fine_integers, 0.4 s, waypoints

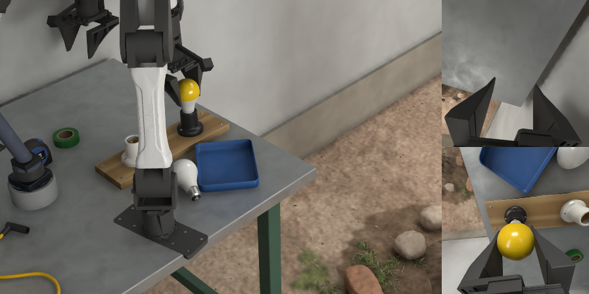R 357 -154 911, -1 -2 -100, -99 11 1, 57. L 389 225 918, -6 2 -100, 0 100 2, 75. Camera -745 -1097 1771, 65 51 -57, 58 -81 -6
35724,-15447,91116,20828,-23238,148,5744,38864,22513,91775,-53,-30817,-256,7500

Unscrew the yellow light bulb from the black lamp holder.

36072,-15306,91129,28672,-12488,-102,5488,38865,22518,91774,-51,-30817,-256,7500
